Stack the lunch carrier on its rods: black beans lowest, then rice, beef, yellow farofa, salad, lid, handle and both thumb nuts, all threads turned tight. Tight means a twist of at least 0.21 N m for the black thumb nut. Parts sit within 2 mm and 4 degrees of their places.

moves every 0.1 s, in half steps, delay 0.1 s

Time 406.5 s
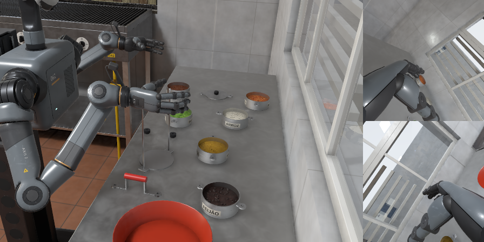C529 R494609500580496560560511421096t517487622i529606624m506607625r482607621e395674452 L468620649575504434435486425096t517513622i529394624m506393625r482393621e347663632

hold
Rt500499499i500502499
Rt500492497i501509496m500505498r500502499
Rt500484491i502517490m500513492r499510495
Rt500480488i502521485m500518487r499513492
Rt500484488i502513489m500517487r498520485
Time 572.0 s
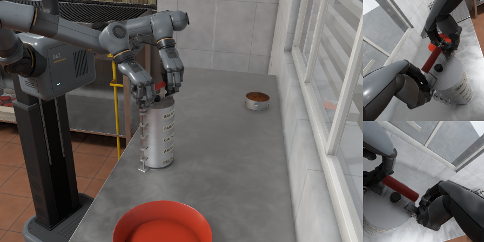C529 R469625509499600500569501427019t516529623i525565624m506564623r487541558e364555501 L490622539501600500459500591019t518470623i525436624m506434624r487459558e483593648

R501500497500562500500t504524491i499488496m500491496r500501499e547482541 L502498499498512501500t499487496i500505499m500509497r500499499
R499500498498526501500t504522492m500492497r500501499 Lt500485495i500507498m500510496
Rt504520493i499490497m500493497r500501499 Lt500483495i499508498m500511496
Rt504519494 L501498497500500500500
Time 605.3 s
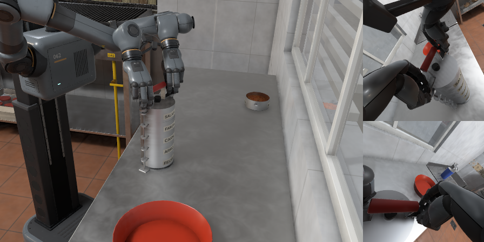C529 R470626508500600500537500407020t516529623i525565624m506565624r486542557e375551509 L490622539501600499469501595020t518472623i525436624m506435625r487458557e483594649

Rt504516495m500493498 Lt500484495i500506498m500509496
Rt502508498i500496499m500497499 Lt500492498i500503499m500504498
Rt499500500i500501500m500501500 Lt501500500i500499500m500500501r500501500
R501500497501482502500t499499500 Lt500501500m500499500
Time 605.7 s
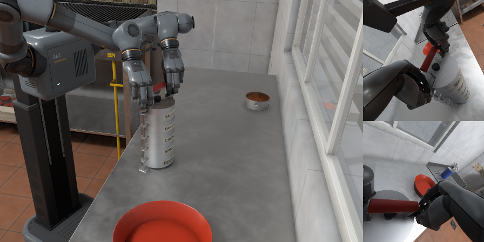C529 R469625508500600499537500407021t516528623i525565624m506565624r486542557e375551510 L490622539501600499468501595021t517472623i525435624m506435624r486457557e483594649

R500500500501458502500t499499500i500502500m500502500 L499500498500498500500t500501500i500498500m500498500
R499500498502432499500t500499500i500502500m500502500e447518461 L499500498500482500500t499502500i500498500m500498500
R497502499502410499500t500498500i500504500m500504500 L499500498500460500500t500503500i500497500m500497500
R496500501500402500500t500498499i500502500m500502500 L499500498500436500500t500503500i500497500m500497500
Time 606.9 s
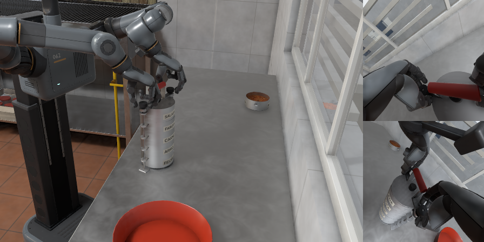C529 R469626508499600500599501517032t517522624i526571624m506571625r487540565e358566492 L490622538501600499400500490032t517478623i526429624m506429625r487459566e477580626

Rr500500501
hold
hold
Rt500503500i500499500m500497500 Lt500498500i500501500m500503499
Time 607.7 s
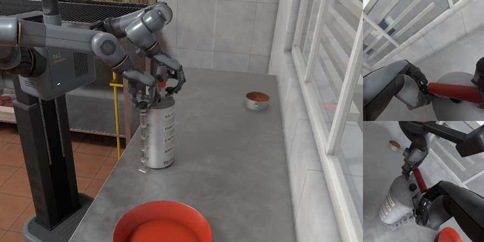C529 R469626508499600500599501516024t516526624i525567624m506566625r487540567e358566492 L490622538501600499401501490024t517474624i525433624m506434625r487459566e476580625

R500500500500502500500t501513497i500496499m500495498r500500499 L498500501500506500500t501487496i500505498m500506497r500500498
Rt503524492i499491497m500489495r500500497 L498500501500526500500t501484495i500506498m500507497r500500497
R501498502500506500500t504530488i499486496m500486494 L500500500500550500500t501485495m500508497
R501498502500524500500t503528489i499488496r500500497e497482514 L501498502498576501500t502482494i499508498m500510496r500500497
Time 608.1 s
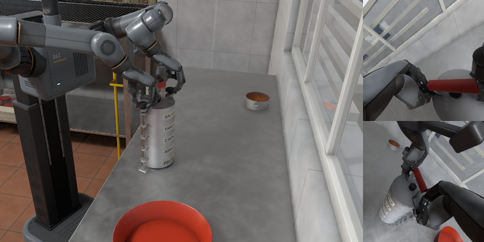C529 R469626508499600500599501515019t517529623i525566624m506565624r487540565e357566492 L490622538501600500400501504020t517470623i525434624m506434624r487459564e477580627

R504498502500548500500t503527490r500500497 L501498502498592501500t502478492i499510497m500512495r500500497
R504498502500568500500t502523492i499490497m500488495r500500497 L499498503498594501500t503476491i499511497m500513495
R503498501500580500500t502516495i500493499m500491497r500500497 L500498500500590500500t503473489i499512496m500514494r500500497
R503498501498590501500i500494499m500492497r500500497 L500498500500582500500t503471488i499514495m500515493
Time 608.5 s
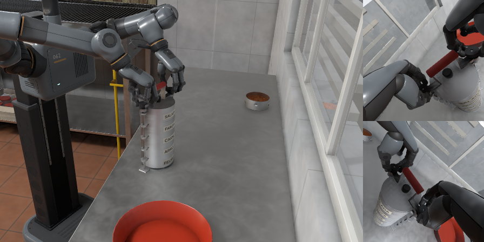C529 R469626508499600501597501474019t516530623i525565624m506565624r487540561e358561495 L490622538501600500425501566019t517470623i525435624m506435624r487459561e481585642

R503498501498598501500e555456550 L500498500498576501500r500499497
R503498498497600499500t503514496i500495498m500493497r500501498 L500498500498560501500t503474489i499512496m500514494
R503498498497594499500t503512497i500496499m500493498r500501498e569468559 L500498500500534500500t503476491i499510497m500513495r500499498
R501498497499566498500 L501498497500514500500t502481494i499508498m500511496r500499499
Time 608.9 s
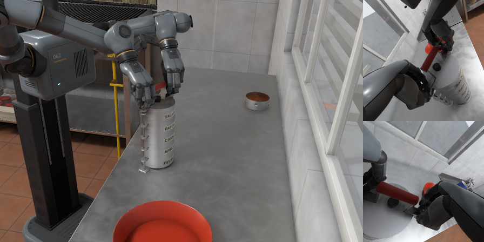C529 R470626508499600500556501417020t516529623i525565624m506565624r487541558e368553505 L490622539501600499466501594018t517470622i525435623m506435624r487458558e482593649

R500498500500528500500t502514496i500495499r500501499 Lt502487496i500505499m500508497r500499499
Rm500493497 Lr500499499
Rr500501499 Lt501487497m500507498
Rt502512497i500496499 Lt501486496
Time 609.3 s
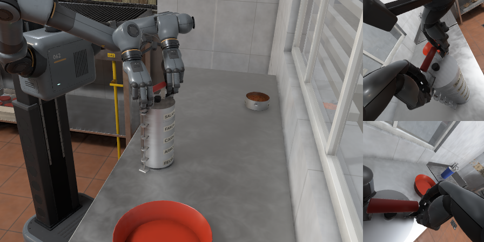C529 R470626508500600500537500407020t516529623i525565624m506565624r487542557e375550510 L490622539501600499469501595020t517471623i525435624m506435624r486457556e483594649

Rt501506499i500498500m500497499 Lt501493498i500502499m500503499
Rt500500499i500501500m500500501r500500501 Lt500499500i500499500m500500499
R499498498500484500500t500499500m500501500 Lt500501500i500499500m500499500
R500500500500458500500t500499500i500502500m500502500 L498500501500498500500t500501500i500498500m500498500
R499500498500432500500t500499500i500503500m500502499e449516460 L497500499500482500500t500501499i500497500m500497500
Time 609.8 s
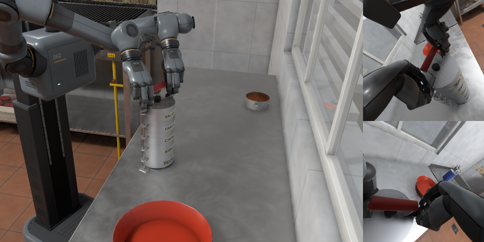C529 R470625508499600500546500411023t516526623i525566624m506566625r486543557e373551509 L490622539501600499469501595023t517473623i525434624m506434624r486457556e483594649

R497500499500412500500t500498500i500504500m500504500 L499500498502460499500t500503499i500497500m500497499
R496502501500402500500t500497500i500502500 L499500498502436499500t500502500m500498500
R496502498502402499500 L499500498500418500500t500503500r500501503
R499500498502410499500m500502500r500498504 L501500497500406500500t500502501i500499501m500499501r500502506
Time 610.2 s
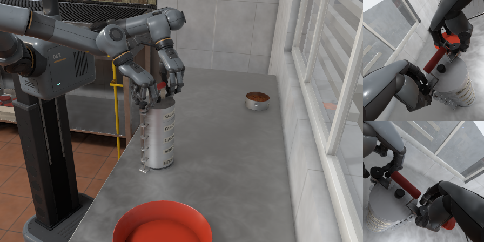C529 R469626509499600500591501459030t516524623i526570624m506570625r486543557e362557499 L490622538501600499436501577028t517476623i526431624m506430624r486457556e482589647

R499500498502418499500i500501500r500499505 L502500499500400500500i500499501r500502507
R500500500502436499500r500499505 L503500501502400499500i500499500m500499500r500501506
R500500500502462499500r500499505 L503500501502406499500i500499500r500501504e477472416
R500500500500482500500r500499504 L500500500502428499500r500500503
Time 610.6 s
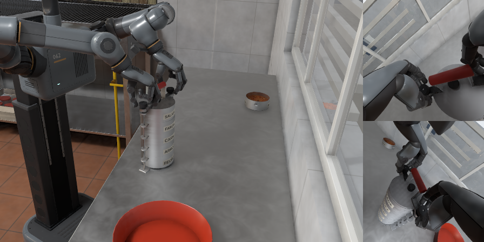C529 R469626509500600500599500512032t516523624i526571624m506571625r487541562e357565492 L490622538500600499401501513031t517477623i526430624m506429624r487459564e479581633

Rr500500503 L498500501502464499500r500500502
hold
Rr500500501
hold
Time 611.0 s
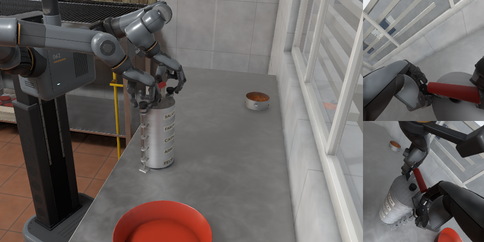C529 R469626508500600500599500517032t516523624i526571624m506571625r487541566e357566491 L490622538501600499401501489032t517478624i526429625m506429624r487460567e476579625

L500500500
Rt501502500i500499500m500497500 Lt500498500i500502500m500502500
Rt501505500i500496500m500495500 Lt500495500i500505500m500504500
Rm500495500 L500500500t500495500m500504500
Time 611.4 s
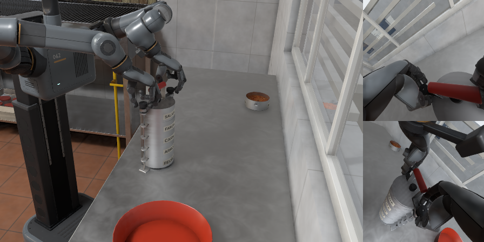C529 R469626508500600500599500517030t517524624i526570624m506570625r487540567e358566491 L490622538501600499401501489030t517476624i526430625m506430624r487460567e476579625

R501500502500502500500t500504500i500496500m500496500 L501500502500502500500t500496500i500504500m500504500
Rt500502499i500501500m500499499 Lt501492498i500504499m500503499r500500499
Rt501516496i500494499m500493497r500500498 L500500500t502480494i499510497m500508497r500500497
R500500500500502500500t503529489i499487496m500487494r500500497 L500500500500504500500t502475491i499512496m500511495
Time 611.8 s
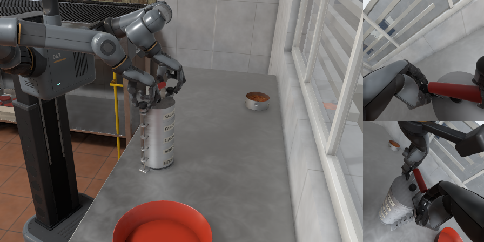C529 R469626508499600500599500516023t517526623i525567624m506566624r487540566e358566492 L490622538501600499401501490022t517472623i525434625m506434624r487460566e476579625

Rt504536484i499483494m500483492r500500497 L500500500500524500500t502477492m500510496r500500497
R501498502500504500500t504533486i499485495m500484493r500500497 L501498502498548501500t502477492i499512496m500512496r500500497
R503498501500522500500t503531487i499484495r500500497 L501498502499572503500r500500497
R503498501500546500500t503528489i499486495m500485494r500500497 L501500502500592500500r500500497
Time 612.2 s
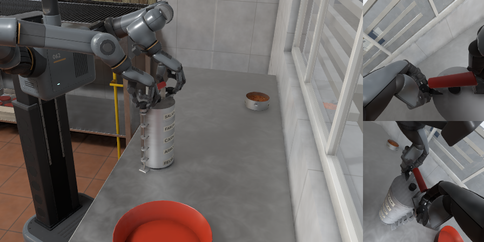C529 R469626508499600500599501512019t517530623i525565624m506564624r487540562e357566492 L490622538501600499401501516019t517470623i525435624m506434624r487460562e478580630

R503498501498568501500t503524492i499489497m500488496r500500497 L499500503500598500500i499511497r500500497
R503498501498582501500t504520494i499491498m500490497 L501500502498592501500
R502500499500592500500t503516495i499493498m500492497r500501497 L500500500498586501500t502479493i499510497m500510496r500499498
R502500499500600500500t503513497i500495499m500494498e552460545 L500498500498578501500t502481494
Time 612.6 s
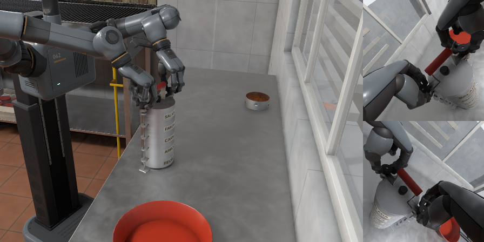C529 R469626508499600500591501459019t516529623i525565624m506565624r487540559e359561496 L490622538501600500436501577019t517471623i525436624m506435624r487459559e481586645

R503500498500598500500t502509498i500497499m500495499 L502498499498558501500t501482495i499508498m500509497r500499499
R502500499500592500500t502508498r500501499e569468555 L502498499498534501500t501484495i499507498m500508497r500499499
R500500500500566500500i500498499m500496498 L502500499500514500500m500507497r500499499
R500500500500530500500r500501499 L499500498500504500500t500485495i500507498r500499499
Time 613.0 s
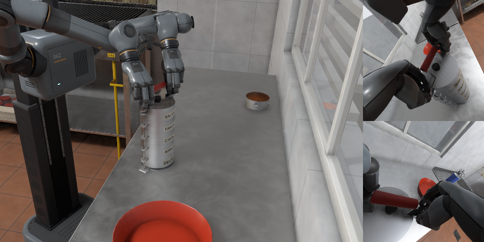C529 R470626508499600500543500410021t516528623i525565624m506565625r487542557e372553506 L490622539501600499468501595020t517471623i525435624m506435624r487458557e483593649

Rt502510497i500497499m500495498 Lt500486496m500506498
Rt503515496i499494499m500492498
Rt503519495i499492498m500491497 Lt501483495m500507497
Rt501509498i500496499m500496498 Lt501492498i500503499m500504499
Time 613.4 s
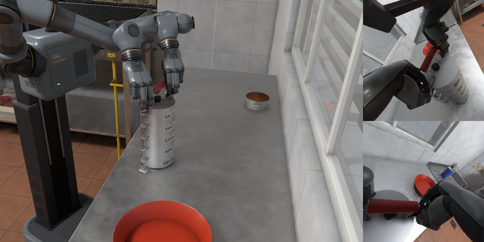C529 R470626508499600500537500407020t517529623i525565624m506565625r486542556e375552508 L490622539501600499469501595020t517471623i525436624m506435624r486457556e483593649

Rt500499500i500501500m500501500 Lt500501500i500499500m500501500
R501500497500482500500t500498500i500502500m500502500 Lt500501500m500499500
R499500498500458500500t500498500i500502500m500502500 L500500500500498500500t500501500i500498500m500498500
R497500499500432500500t500498500i500503500m500502500e447518461 L499500498500482500500t500501500i500498500m500497500
R497500499502412499500t500497500i500503500m500503500 L499500498500460500500t500503500i500497500m500497500
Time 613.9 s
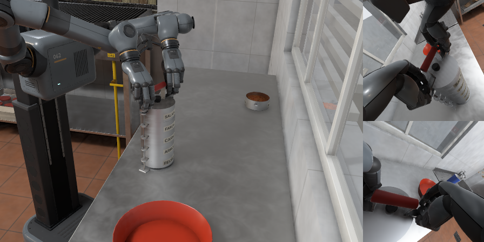C529 R470626508499600500556500417025t517525624i525567624m506567625r486542556e371553505 L490622539501600499467501594024t517474623i525433624m506433624r486457556e483593649

R497500499502402499500i500501500 L499498498500436500500t500503500i500497500
R497500499500402500500i500501500m500503500r500499504e450538462 L499500498503418501500r500501503
R497500499500408500500i500501500r500499505 L501500497502406499500i500498500m500499500r500502506
R500498500502418499500i500502500r500499505 L502500499500400500500t500501500m500499500r500502507
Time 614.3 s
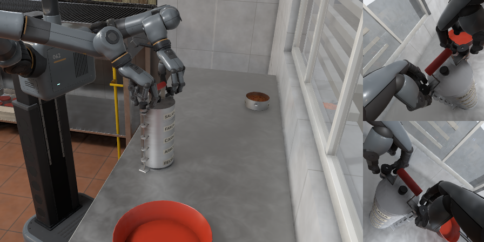C529 R469626508499600499597501475031t517523624i526569624m506570625r487542558e359561496 L490622538500600500424500565030t517477623i526430624m506430624r487458558e481586645

R500498500502436499500r500499506 L503498501500400500500m500499500r500501506
R500500500502462499500r500499505 L502498499502406499500r500500504
R500500500500482500500r500499504e503502498 L500498500502428499500
R500500500500494500500 L498500501502464499500
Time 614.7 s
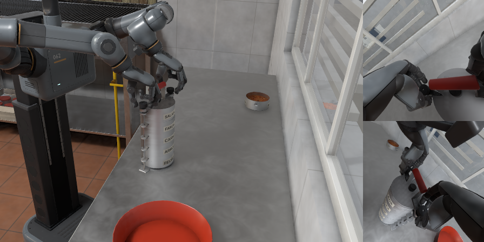C529 R469626508500600500599500516032t517523624i526571624m506571625r487540565e357567491 L490622538500600499400500498032t517477623i526429624m506429624r487459565e477580629

Rr500500501 L499500503502490499500r500500501
hold
hold
hold
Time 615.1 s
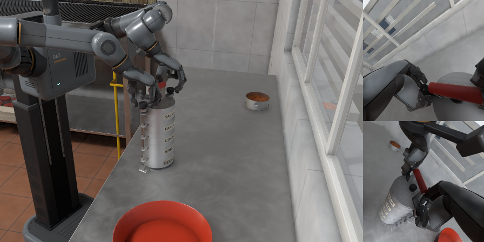C529 R469626509500600500599500517032t517523624i526571624m506571625r487540567e358566492 L490622538501600499401501489032t517477623i526429624m506429624r487459566e476579625

Rt500502500i500499500m500498500 Lt500498500i500501500m500502500
Rt500505500i500496500m500495500 L499500498500502500500t500495500i500504500m500505500
R498500501500502500500m500495500 L500500500
Rt500504500i500496500m500496500 L501500502500502500500t500496500i500504500m500504500
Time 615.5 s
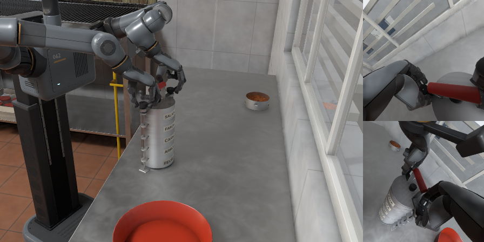C529 R469626508500600500599500517026t517526624i526569624m506568625r487540567e358566492 L490622538501600499401501490026t517474623i525432624m506432625r487459567e476579625

Rt501500500i500501500m500499500 Lt501495499i500502500m500503499
Rt501510497i500497499m500495498r500500499 L500500500500506500500t502483495i499507498m500508497r500500498
R501500502500502500500t502522493i499491498m500490496r500500497 L500500500500526500500t502480493i499508497m500509496r500500497
R501500502500506500500t502519494m500491496 L500500500500550500500t502481493m500509496
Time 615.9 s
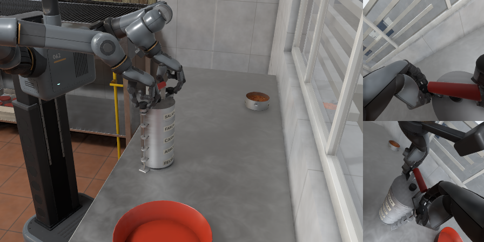C529 R469626508499600500599500516021t517529623i525566624m506565624r487540566e357566492 L490622538501600500400501495020t517471623i525435624m506434624r487459565e476579625

R501498502500526500500t502521493i499491498m500490496r500500497 L501500502498574501500t502479493i499509498m500511496r500500497
R503498501500548500500i499491497r500500497 L500498500498592501500t502476491i499511497m500512495r500500497
R503500501498566501500t502519494i499492497r500500497 L498498501500596500500t502474490i499512496m500513494r500500497
R503500501498580501500r500500497e521462531 L498500501500590500500t503472489i499512496m500514494r500500497
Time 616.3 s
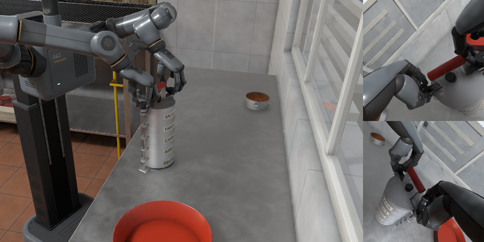C529 R469626508499600500599501490019t516529623i525565624m506565624r487540562e357564493 L490622538501600500414501551019t517470622i525435624m506435624r487459562e480583638

R503500501500592500500t503521493r500500497 L500500500498584501500t503471489i499514496m500516494
R502498499500598500500t504523492i499491498m500490496e553460546 L500498500499576503500t503473490i499512496m500515494r500499497
R503498498500598500500t504525491i499489497m500487495r500501498 L500498500500558500500t503476491i499511497m500513495
R503498498498592501500t504524492m500488495e570468554 L500500500500534500500t502479493i499509497m500511496
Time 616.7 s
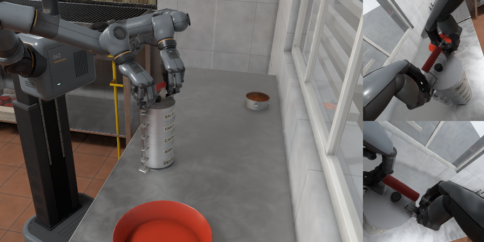C529 R469626508499600501569501428019t516529623i525565624m506565624r487540559e364556501 L490622539500600500459500591018t517470623i525436624m506435624r487459558e482591648

R501498497498566501500t504523492i499490497r500501499 L501500497500514500500t502483495i499507498m500509497r500499499
R500500500498530501500t503521493i499492498m500490496r500501499 L501500497500504500500t501488497i500505499m500507498
R499500498500508500500t503519494i499493498m500491497r500501499 L499500498t501490498i500503499m500505498r500499499
R499498498t503517495r500501499 L499500498500500500500
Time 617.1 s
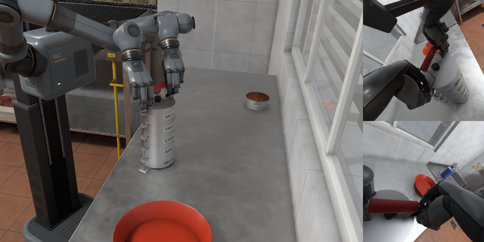C529 R470626508499600500537500407019t516529623i525565624m506564624r487542557e375552509 L490622538501600500469501595020t517471623i525435624m506435624r486457557e483593649

Rt502513497i500495499m500494498 Lt500489497
Rt501506499i500498500m500497499 Lt500495499i500502500m500503499
R500500500500498500500t499500500i500500499m500500499 Lt500500499i500500501m500500501
R500500500500482500500t500500499i500501500m500501500r500499501 L499500498500498500500t500501500i500499500m500499500
R500500500500458500500t500499500i500502500m500502500 Lt500501500i500498500m500498500
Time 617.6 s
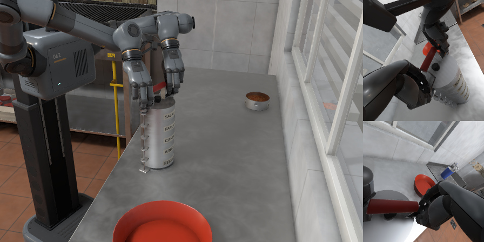C529 R470626508500600500537500407021t516528624i525566624m506565624r486543556e375552509 L490622538501600499469501595021t517473623i525435625m506435625r486457556e483593649

R499500498500432500500t500499500i500502500m500502500e448518463 L500500500500484500500t500502500i500497499m500497499
R497500499501412502500t500497500i500503500m500503500 L499500498500460500500t500503500i500496500m500497500
R496500501503404501500t499497500m500503500 L499498498500436500500t500503500i500498500m500497500
R496500498502402499500t500497500i500501500m500503500r500500501e448538458 L499500498502418499500i500498500m500497500r500502504
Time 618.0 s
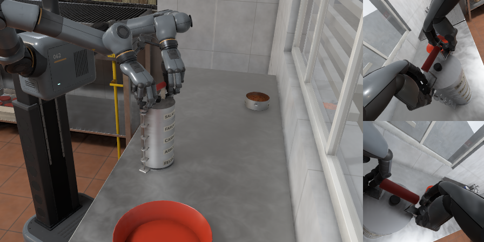C529 R470626508499600500576501435026t517525623i525568624m506568624r487542557e365556501 L490622538500600499455501589027t517475623i525432624m506432624r486457556e482591648

R498500497501408497500i500501500r500499504 L499500498502406499500r500503506
R500500500502418499500r500499505 L502498499500400500500t500501500i500498500r500502508
R500500500502438499500i500501500r500499506 L503498498500400500500
R501500502500462500500r500500505 L502500499502404499500r500500504
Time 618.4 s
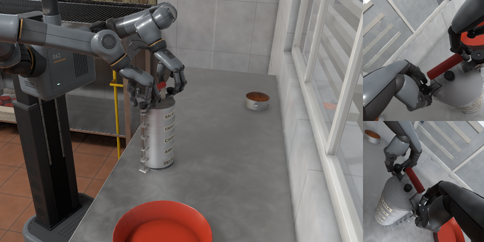C529 R469626508499600500600501498031t517523623i526570624m506571624r487541561e357564493 L490622538500600499409501541031t517477623i526430624m506429624r487460562e480582638

R500500500500482500500i500501500r500500504 L500500500502428499500
L498500501502464499500
R499500503500498500500
L501500504
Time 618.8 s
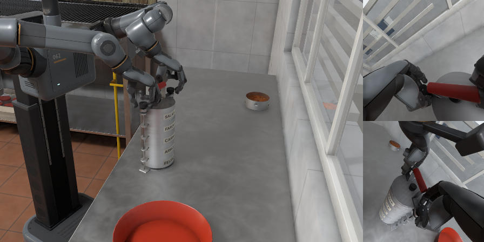C529 R469626508499600500599500517032t517523623i526571624m506571624r487540566e358567491 L490622537501600499401501489032t517477623i526429624m506429624r487460566e476579625

hold
hold
hold
R499500498500502500500t500502500m500498500 Lt500498500i500501500m500502500
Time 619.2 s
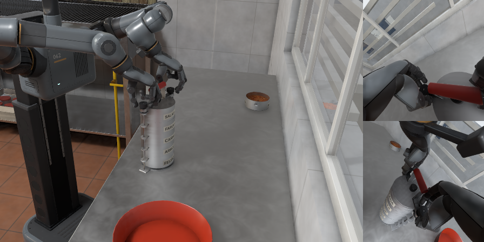C529 R469626509499600500598501517032t517523623i526571624m506571624r487540567e358567491 L490622538501600499401501489032t517477623i526429624m506429624r487460566e476579625

Rt500505500i500497500m500495500 L498500501500502500500t500495500i500503500m500505500
R500498500
R500500500500502500500t500504500i500497500m500496500 Lt500496500i500503500m500505500
Rt500499500i500497500 L500500500500502500500t500497500i500503500
